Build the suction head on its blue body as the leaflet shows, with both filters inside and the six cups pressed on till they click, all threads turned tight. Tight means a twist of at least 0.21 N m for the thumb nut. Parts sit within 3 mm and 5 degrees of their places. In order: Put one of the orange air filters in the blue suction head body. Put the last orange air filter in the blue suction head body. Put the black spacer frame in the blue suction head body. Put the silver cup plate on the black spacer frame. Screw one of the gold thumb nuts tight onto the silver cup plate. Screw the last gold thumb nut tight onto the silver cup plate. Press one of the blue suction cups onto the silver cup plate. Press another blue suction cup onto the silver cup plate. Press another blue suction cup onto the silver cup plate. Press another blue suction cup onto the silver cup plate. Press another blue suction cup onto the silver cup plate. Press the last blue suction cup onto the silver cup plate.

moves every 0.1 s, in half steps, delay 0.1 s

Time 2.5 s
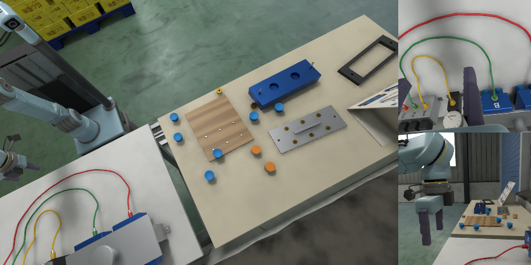C566 R330654283499600501590500544072e290624351

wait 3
Re499492502
R500502500
Re497484503
Re497480503
Re497474505
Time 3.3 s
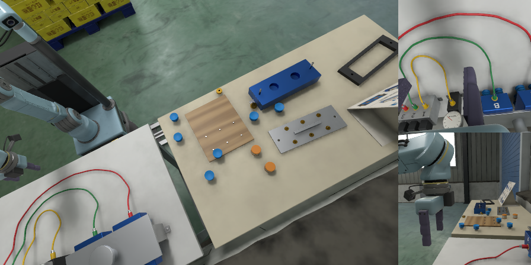C566 R330654283499600501590500544072e290620352

Re497474505
Re497472505
Re497470505
Re497468505
Re499464502
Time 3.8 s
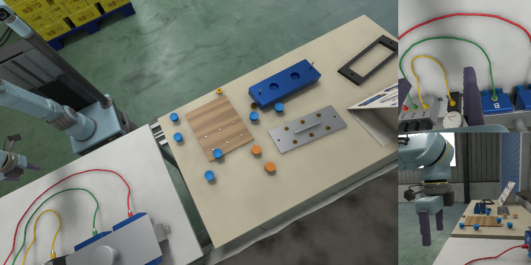C566 R330654284499600501590500544072e289613353

Re499462502
Re499460502
Re500460500
Re500458500
R499502498e501458498
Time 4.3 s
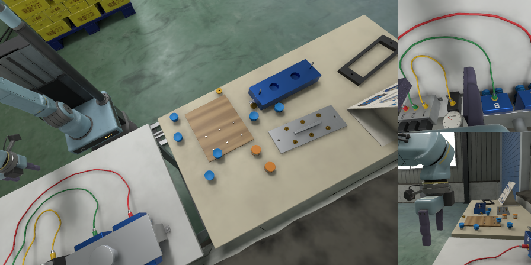C566 R330654284499600501590500544072e289602354

Re501458498
Re501460498
R502498499e501460498
Re503460495
Re503460495
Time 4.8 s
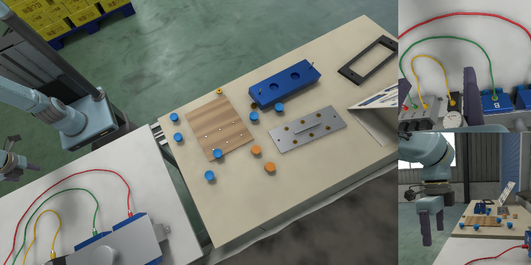C566 R330654283500600501590500544072e289591353

Re505460494
Re505460494
Re504460493
Re506462492
Re506462492
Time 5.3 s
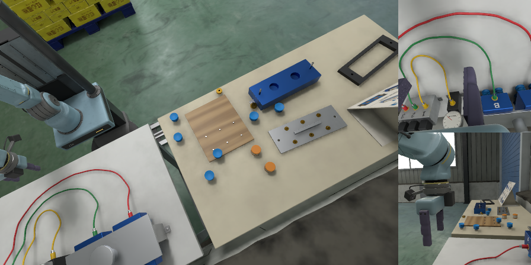C566 R330654283500600501590500544072e291580351

Re505462490
Re507462490
Re509462489
Re509462487
Re508462485
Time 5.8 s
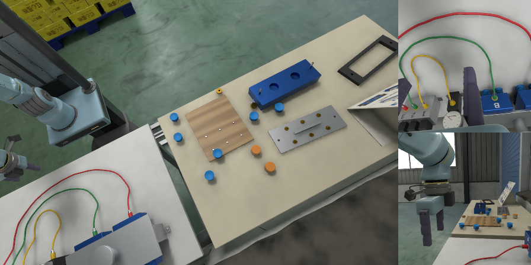C566 R330654283499600501590500544072e293570348

Re508464485
Re509470487
Re507476490
R500498500e506480492
Re504482493
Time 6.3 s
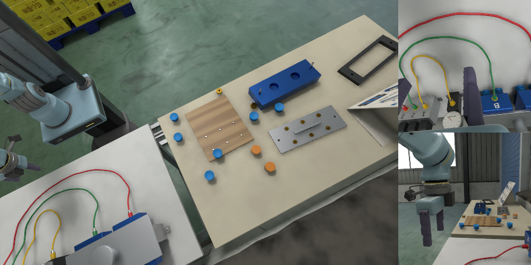C566 R330654283499600501590500544072e295562344

Re504484493
hold
R500498500e503492497
Re503492497
hold
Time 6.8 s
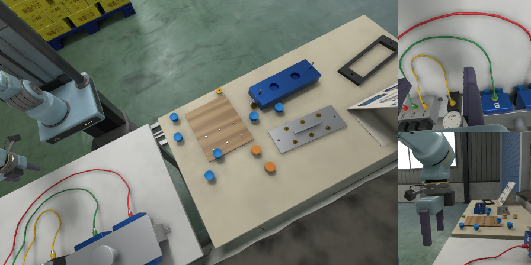C566 R330654284499600501590500544072e296559343

hold
hold
hold
B500501500
B500504500
B500509500
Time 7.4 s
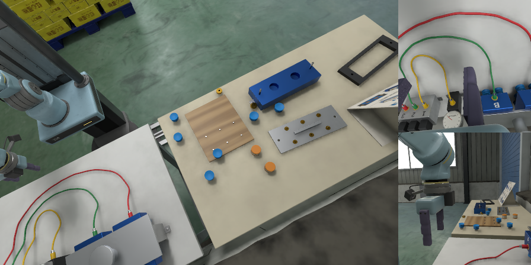C566 R331654284500600501590500544072e296559343

B500514500
B500519500
B500524500
B500529499
B500533499
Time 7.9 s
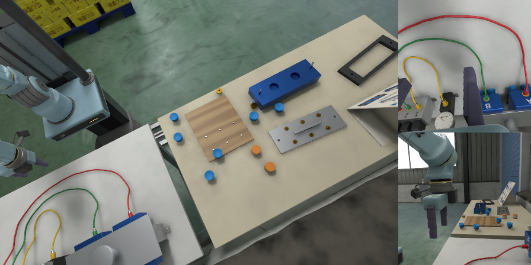C566 R340654289500600501590500544072e306559348

B500537500
B500540500
B500545499
B500549499
B500553500
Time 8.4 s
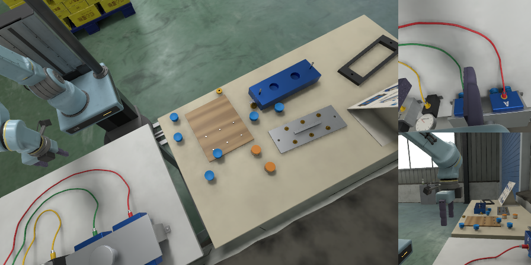C566 R361654299500600501590500544072e326559358

B500556500
B500559499
B500561499
B500564499
B500566499
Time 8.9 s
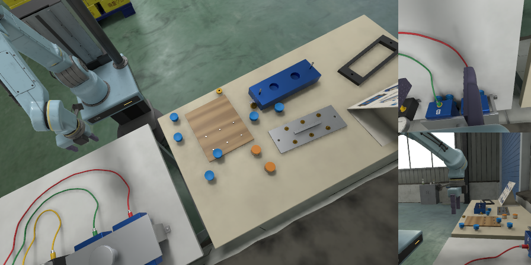C566 R386654311499600501590500544072e349559369

B500569499
B499570500
B499572500
B500573499
B500572499
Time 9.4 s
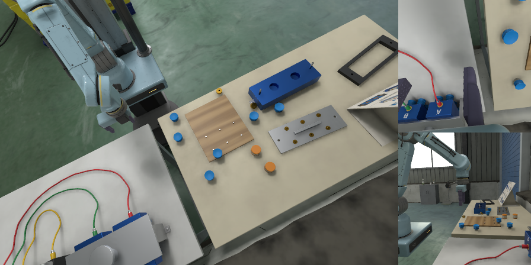C566 R424654330499600501590500543072e389559389

B500572499
B499573499
B499573499
B500572499
B500572499
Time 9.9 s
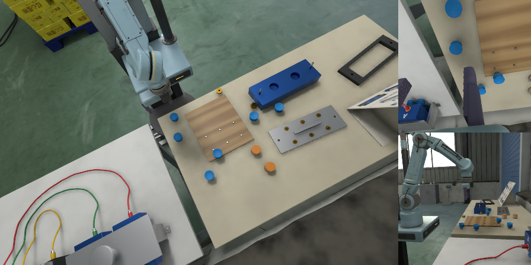C566 R458654347500600501590500543072e425559407

B499570500
B499569500
B499566499
B499564499
B500562499
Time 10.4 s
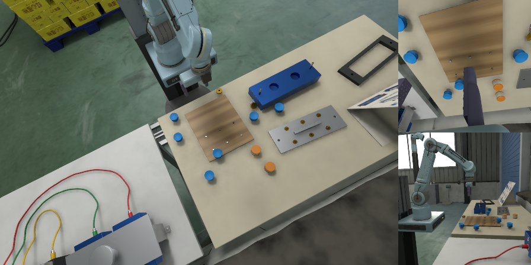C566 R491654363499600501590500543072e458559423

B500559499
B499556500
B499553500
B499550499
B499546499
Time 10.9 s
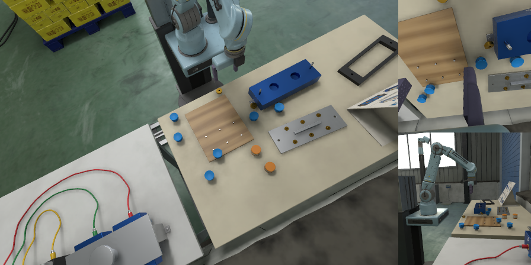C566 R518654376499600501590500543072e484559436

B500542500
B500538500
B499534500
B499530499
B500525499
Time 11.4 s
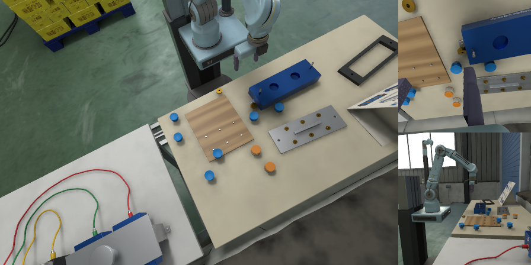C566 R536654385499600501591500542072e502559445

B500520500
B499515500
B500511500
B500506500
hold
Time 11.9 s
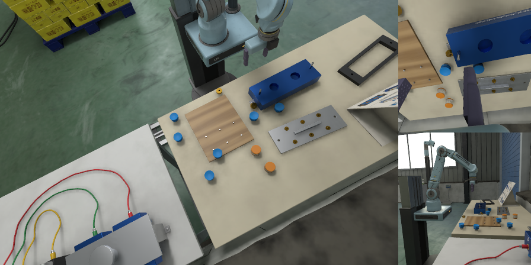C566 R543654388499600501591500542072e509559449

hold
hold
hold
hold
R500508485
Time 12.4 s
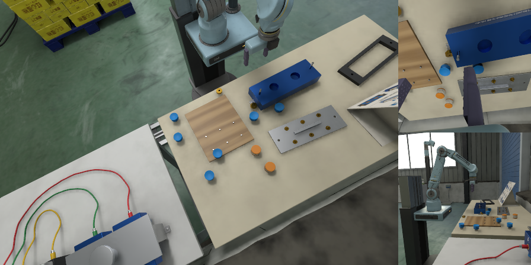C566 R542654388499600501591500542072e509559449

R498518465500500500495
R496534437
R493548412500500500494
R493556396
R493558390500500500496
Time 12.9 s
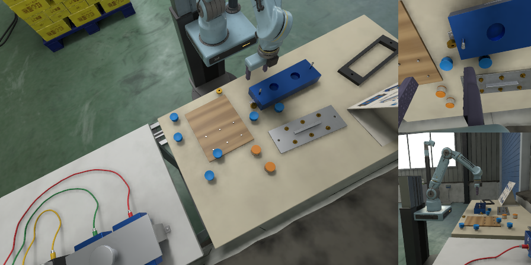C566 R541664370499600501590500543063e515566432

R493558390
R492560388498500499496
R492558388
R493556392498500499497
R493558390
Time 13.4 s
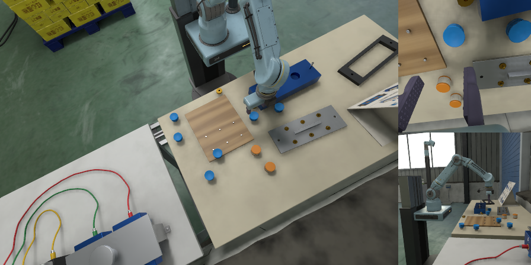C566 R538679340500600501590500543051e518585407

R493560390
R495556395
R496550407
R496538435
R498524463
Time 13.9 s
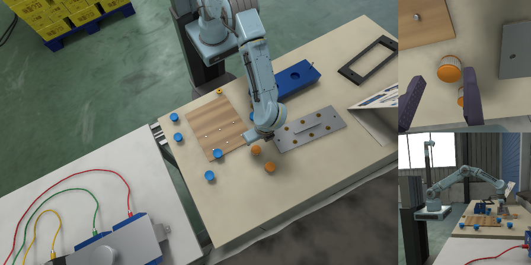C566 R536693316500600500590500543051e519606390

R500512485
R503506495
hold
hold
hold
R501506498
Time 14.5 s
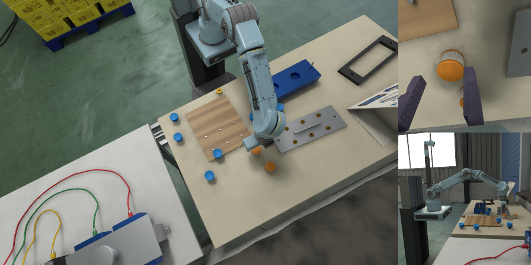C566 R536695313500600500590500543051e519612387

R504514493
R504524491500502500500
R504530491
R500524494
R499514496
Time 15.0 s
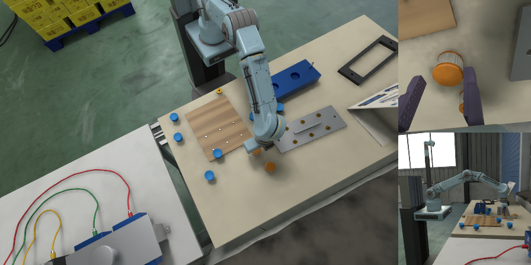C566 R537701311500600500591500542051e519617385

hold
hold
R500500500500500500460
R500500500500500500460
R500500500500500500460
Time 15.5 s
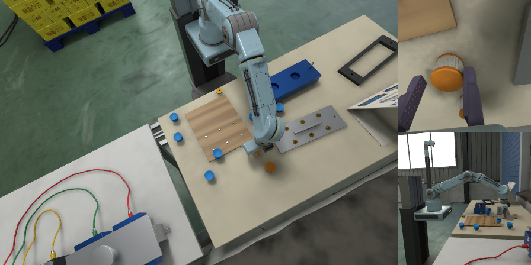C566 R537702311500600500591500542043e519618384

R500500500500500500462
hold
hold
hold
hold
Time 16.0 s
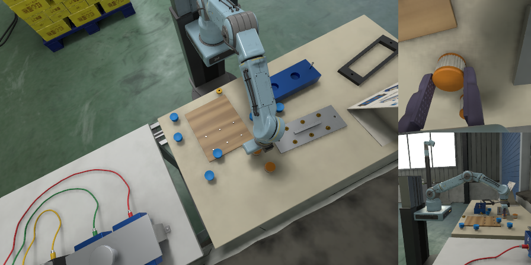C566 R537702311500600500591500542037e519618384

R501490502
R502476508
R510454526
R519438551
R530436581
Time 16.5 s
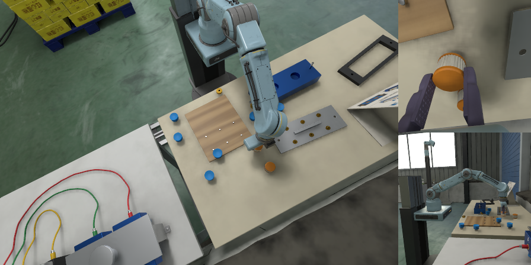C566 R539693317500600500591500542037e520608389

R536450602
R541472611
R542488617
R543498619
R543500621
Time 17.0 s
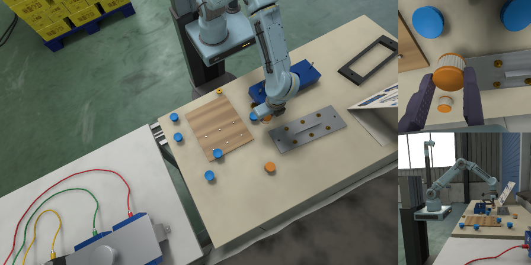C566 R550686346500600499591500542037e525586408

R543500619
R542500617
R541502611
R537502598
R526504569
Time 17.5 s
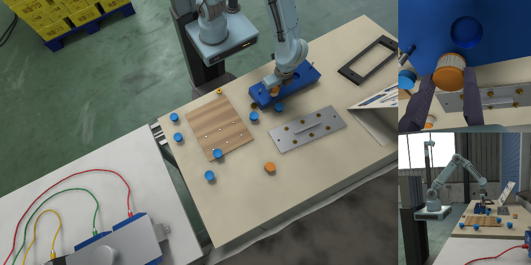C566 R562686376500600499591500542037e531576425

R514506542
R506504519
R502504506
hold
hold
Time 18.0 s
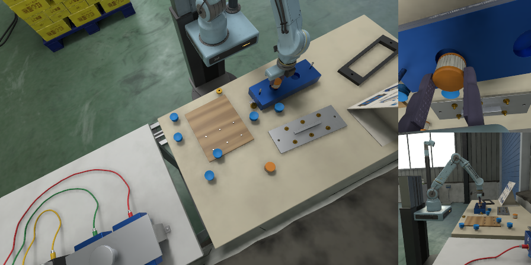C566 R564687382500600500591500542037e532575427

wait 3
R498502499
R494508500502500499500
R494512500
R496518499
R498522499501498502500
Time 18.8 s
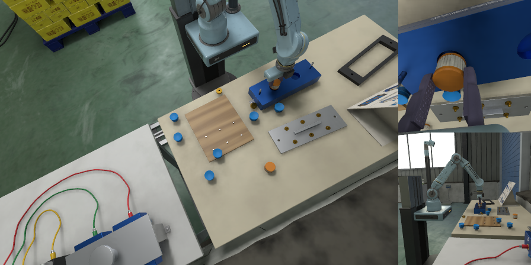C566 R563689382500600501591500542037e532576426

R499522498
R500520500500500500500
R500514500
R500508500
hold
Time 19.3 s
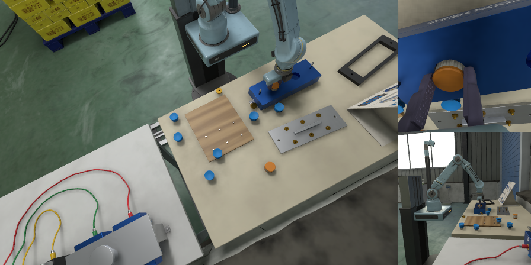C566 R562694382500600501591500543037e534578423

hold
R500502500500500500510
hold
hold
hold
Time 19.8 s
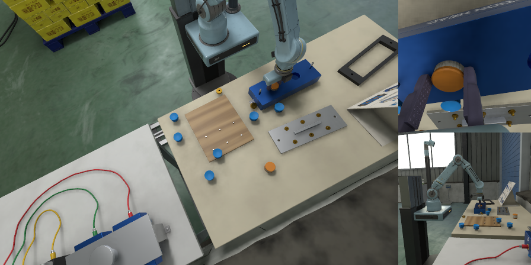C566 R562694382500600501591500543047e534578423

R500496500
R500490500
R501480496
R499468484
R495468456498500499500
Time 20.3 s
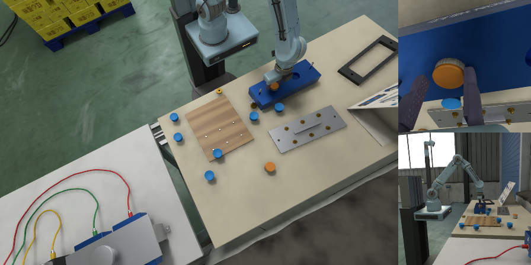C566 R562691381500600501591500543047e533577425

R488480422493500496500
R483492392490500495503
R481496376490500495503
R480498368490500495500
R480500368490500495500
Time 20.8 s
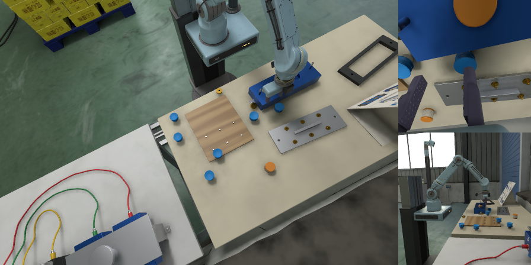C566 R558687356503600494590500543050e528584413

R478500369488500495500
R478500369488500495500
R480500368488502495500
R480502368488502495500
R483512376490500495500
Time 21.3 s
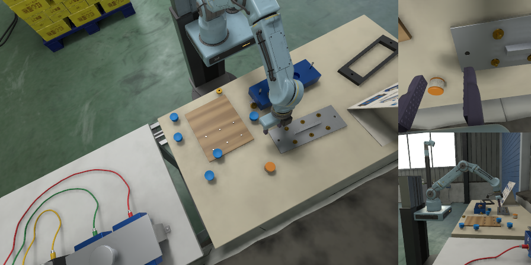C566 R552687320507598484591500542050e524601395

R483528386490500495500
R485536406490500495500
R492534438
R496526464495500497500
R499518484
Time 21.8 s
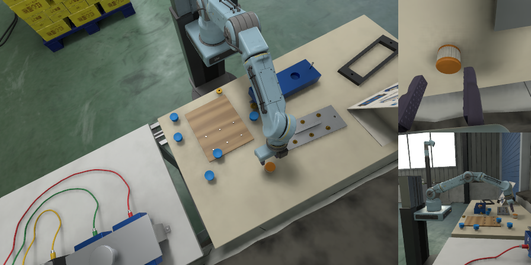C566 R548694296511597478590500543050e521623383

hold
hold
hold
hold
R503506497
R504512493
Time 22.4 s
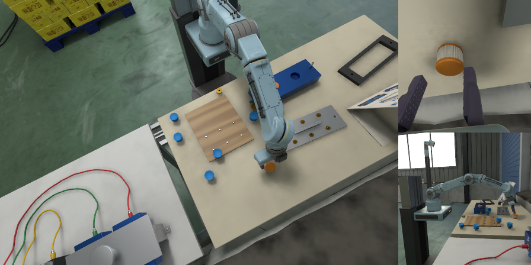C566 R548696295511597476591500543050e521624382

R505522490
R504526491
R502522493
R499512496
R498504499
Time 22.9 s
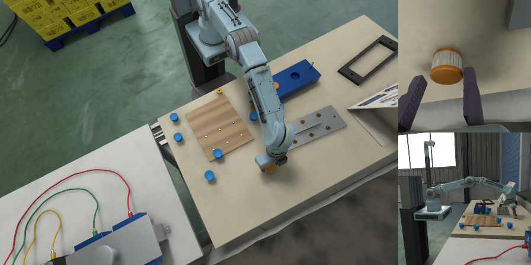C566 R549701293511597477590500543050e521630381

hold
hold
R500500500500500500460
R500500500500500500460
R500500500500500500460
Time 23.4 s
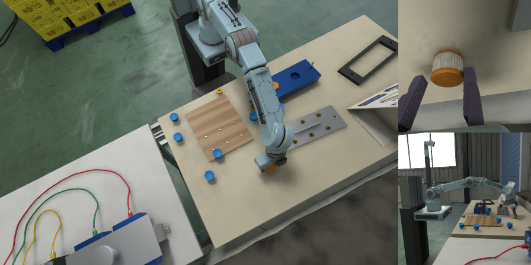C566 R549701293511597476590500543041e521631381

R500500500500500500462
hold
hold
hold
hold
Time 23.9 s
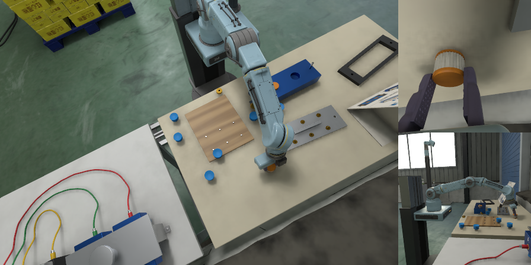C566 R549701292511597476590500543037e521631381

R501490502
R505476509
R513450530500502500500
R520436555501504502500
R527438578501504502500
R533454590502504499500
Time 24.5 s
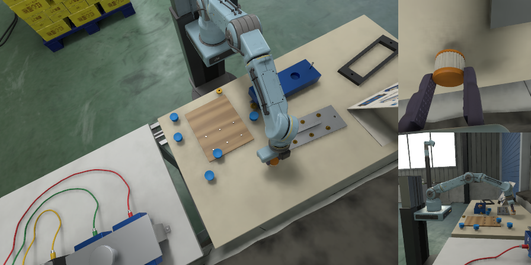C566 R552690301510596476591500541037e524612389

R538470601502506499500
R543486612501508502500
R547496620501506502500
R545500620502506499500
R544502623502508499500
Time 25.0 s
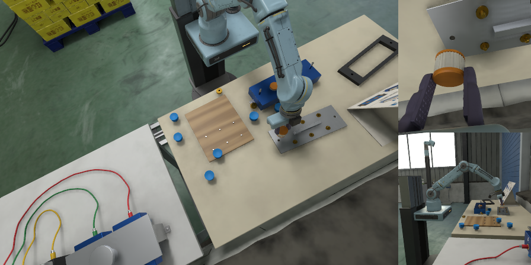C566 R563685330509597476594500535037e532590408

R546502622502508501500
R548500621501506502500
R545500620501506502500
R543500621502506499500
R545502620502508499500
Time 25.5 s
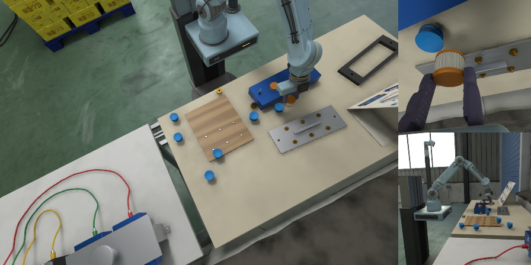C566 R576685363507597476596500529037e541579429

R545502618501508502500
R543502612501506502500
R533502590500504500500
R521504558
R512506528502502499500
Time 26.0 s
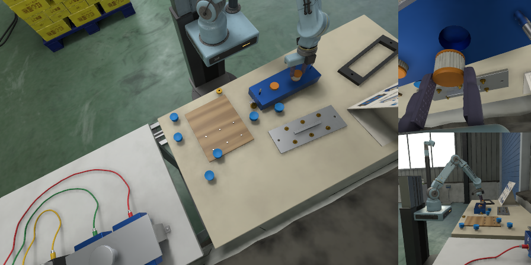C566 R587685391506597475597500523037e549575447

R505506509
hold
hold
hold
R500502500
R500506500
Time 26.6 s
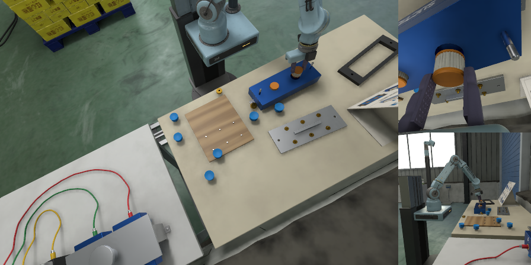C566 R588686393506597476597500523037e549576447

R498510499
R497514497
R498518499
R500522500
R500522500
